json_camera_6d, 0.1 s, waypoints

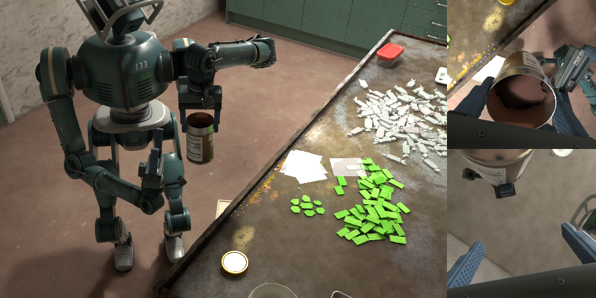R -185 -19 1205, 16 -87 -47, -2 -48 88, 110. L -64 -59 1176, -4 77 63, -100 0 -6, 76. Camera 1060, 2 -78 -63
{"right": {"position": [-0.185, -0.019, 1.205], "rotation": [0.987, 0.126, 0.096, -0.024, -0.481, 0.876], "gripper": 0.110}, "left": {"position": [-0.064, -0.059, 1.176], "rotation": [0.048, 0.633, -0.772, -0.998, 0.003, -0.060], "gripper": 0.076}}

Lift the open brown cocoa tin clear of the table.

{"right": {"position": [-0.183, -0.013, 1.207], "rotation": [1.000, 0.010, 0.018, -0.008, -0.623, 0.782], "gripper": 0.110}, "left": {"position": [-0.064, -0.060, 1.176], "rotation": [0.049, 0.633, -0.773, -0.998, 0.003, -0.061], "gripper": 0.067}}
